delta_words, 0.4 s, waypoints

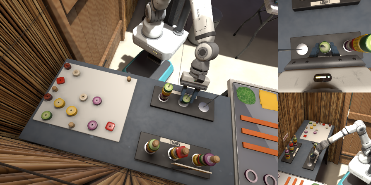R 257 601 274, -13 85 -52, -97 0 24, 37. Camera 665, 6 89 45, 100 -6 0

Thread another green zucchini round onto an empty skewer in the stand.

R down 25 away 1 cw 1 open 13
